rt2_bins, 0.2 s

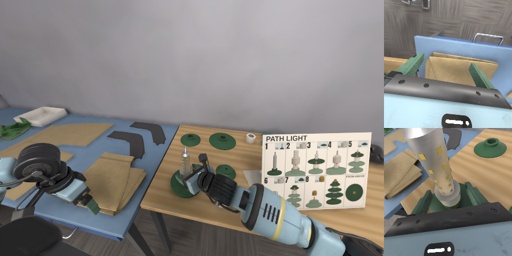R 518 153 881, 48 72 -50, 84 -55 1, 80. L 278 438 903, -1 -1 -100, 0 100 -1, 110. Base. Head 17 34. Camera 189 27 1352, 79 24 -56, 30 -95 0

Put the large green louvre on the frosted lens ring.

0 119 115 137 128 128 128 70 128 128 128 128 128 128 0 128 128 128 128 128
